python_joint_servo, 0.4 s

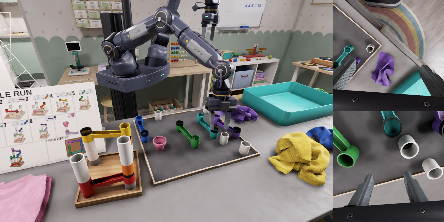R joints -11 72 -31 51 -2 52 53, 657 -247 898, 15 -18 -97, 78 63 0, 52. L joints -27 25 -4 85 -17 80 28, 431 100 1178, 0 0 -100, 0 100 0, 110. Torso joints 591. Base. Camera 794 -842 1298, -48 72 -50, 83 56 1
right.servo_j([-0.184, 1.260, -0.533, 0.899, -0.042, 0.904, 0.928])
right.gripper.move(0.052)
left.servo_j([-0.475, 0.434, -0.065, 1.490, -0.291, 1.388, 0.494])
left.gripper.move(0.110)
torso.move(0.591)
base.move(0.000, 0.000, 0.000)

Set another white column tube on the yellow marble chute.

right.servo_j([-0.203, 1.405, -0.533, 0.743, -0.044, 0.923, 0.992])
left.servo_j([-0.475, 0.433, -0.065, 1.491, -0.290, 1.388, 0.494])
